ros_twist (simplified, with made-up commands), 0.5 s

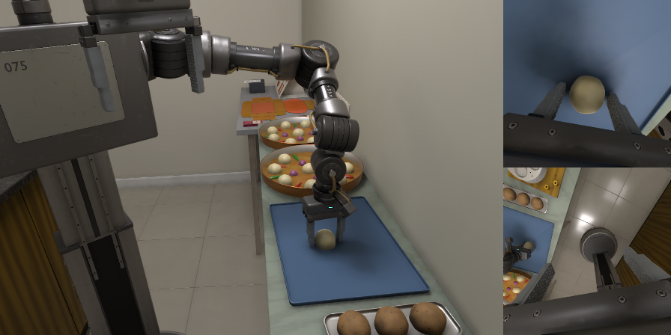R 481 64 487, 0 0 -100, 0 -100 0, 110. L 423 462 23, 1 0 -100, -44 -90 0, 66. Base. Camera 909 -89 578, -74 51 -43, 59 80 -6

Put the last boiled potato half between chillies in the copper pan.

right_twist: {linear: {x: 0.000, y: 0.000, z: 0.000}, angular: {x: 0.00, y: 0.00, z: 0.00}}
right_gripper: {position: 0.110}
left_twist: {linear: {x: -0.001, y: 0.000, z: -0.006}, angular: {x: 0.00, y: 0.00, z: 0.00}}
left_gripper: {position: 0.060}
cmd_vel: {linear: {x: 0.000, y: 0.000}, angular: {z: 0.000}}
